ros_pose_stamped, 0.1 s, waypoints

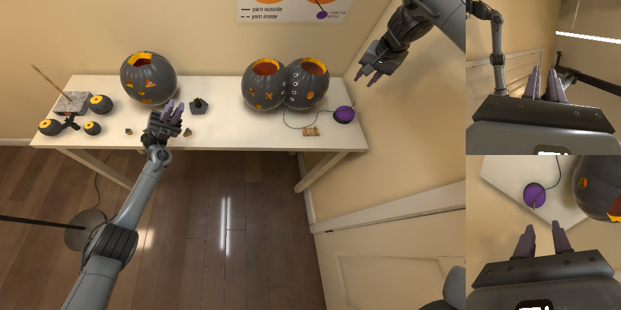R 612 -572 208, 19 -24 -95, 78 62 0, 34. L 601 56 246, -12 -58 81, 12 80 59, 16. Base. Camera 222 -15 633, 45 -11 -89, -24 -97 0
right_pose: {position: {x: 0.6120, y: -0.5716, z: 0.2084}, orientation: {x: 0.429, y: 0.890, z: -0.066, w: 0.138}}
right_gripper: {position: 0.0338}
left_pose: {position: {x: 0.6010, y: 0.0562, z: 0.2464}, orientation: {x: 0.307, y: -0.039, z: -0.077, w: 0.948}}
left_gripper: {position: 0.0163}
base: {forward: 0.0000, left: 0.0000, turn_left: 0.000}

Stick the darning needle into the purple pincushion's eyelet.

right_pose: {position: {x: 0.6127, y: -0.5641, z: 0.2242}, orientation: {x: 0.428, y: 0.891, z: -0.067, w: 0.138}}
left_pose: {position: {x: 0.6008, y: 0.0562, z: 0.2464}, orientation: {x: 0.310, y: -0.040, z: -0.078, w: 0.947}}
base: {forward: 0.0000, left: 0.0001, turn_left: 0.000}
